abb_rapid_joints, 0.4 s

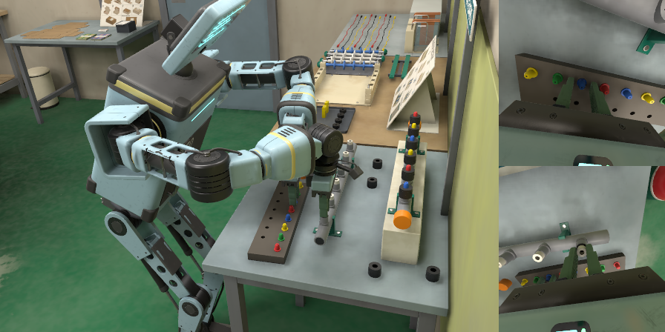R joints 121 32 -95 86 -86 88 -129, 563 -171 109, 0 0 -100, 5 -100 0, 17. L joints 121 6 -105 94 94 -75 89, 443 -36 42, 1 0 -100, 5 -100 0, 30. Torso joints 420. Base. Camera 773 -1207 855, -32 81 -49, 94 33 -8
T_ROB_R: MoveAbsJ [120.5,31.7,-95.5,86.1,-85.6,87.7,-128.6], vmax, fine, tool0;
T_ROB_R: g_MoveTo 17.1;
T_ROB_L: MoveAbsJ [120.7,6.0,-105.2,93.7,94.2,-75.3,89.4], vmax, fine, tool0;
T_ROB_L: g_MoveTo 30.2;
Set_torso [420.2];
Set_base [0.0,0.0,0.0];

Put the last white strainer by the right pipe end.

T_ROB_R: MoveAbsJ [120.0,31.7,-95.6,86.2,-86.0,87.2,-128.5], vmax, fine, tool0;
T_ROB_R: g_MoveTo 12.2;
T_ROB_L: MoveAbsJ [120.6,6.0,-105.2,93.7,94.1,-75.3,89.4], vmax, fine, tool0;
